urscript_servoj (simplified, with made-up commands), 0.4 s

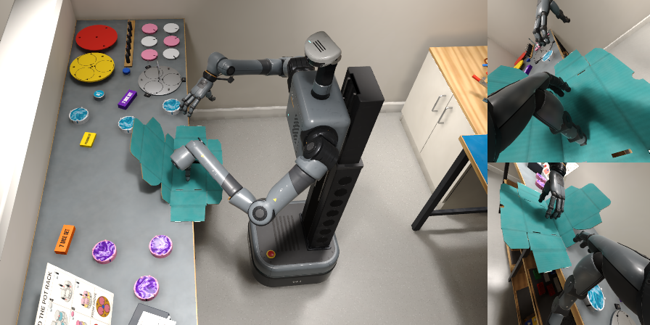R joints -9 51 7 131 69 -69 -15, 476 -287 940, 9 8 -99, 75 65 12, 96, tips 17 -36 107, 32 130 106, 6 131 107, -20 130 104. L joints 40 30 -37 98 72 -76 -35, 551 9 896, 0 -1 -100, -5 100 -1, 92, tips 17 10 123, 28 -98 125, 6 -99 124, -17 -98 121. Torso joints 656. Base. Camera 523 1170 2408, -11 -61 -79, -99 11 5
right: servoj([-0.1539, 0.8935, 0.1302, 2.2831, 1.1977, -1.2028, -0.2598])
right: rq_move(0)
right: set_thumb([0.017, -0.036, 0.107])
right: set_index([0.032, 0.130, 0.106])
right: set_middle([0.006, 0.131, 0.107])
right: set_ring([-0.020, 0.130, 0.104])
left: servoj([0.7059, 0.5317, -0.6540, 1.7096, 1.2624, -1.3330, -0.6156])
left: rq_move(12)
left: set_thumb([0.017, 0.010, 0.123])
left: set_index([0.028, -0.098, 0.125])
left: set_middle([0.006, -0.099, 0.124])
left: set_ring([-0.017, -0.098, 0.121])
set_torso([0.656])
set_base([0.000, 0.000, 0.0000])

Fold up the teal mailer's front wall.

right: servoj([-0.1543, 0.8933, 0.1302, 2.2846, 1.1973, -1.2029, -0.2588])
right: set_thumb([0.017, -0.037, 0.106])
right: set_ring([-0.021, 0.130, 0.104])
left: servoj([0.7554, 0.4572, -0.7077, 1.5905, 1.2734, -1.3206, -0.7068])
left: rq_move(25)
left: set_thumb([0.017, 0.005, 0.124])
left: set_middle([0.006, -0.097, 0.124])
left: set_ring([-0.017, -0.099, 0.121])
set_base([0.000, 0.000, 0.0003])
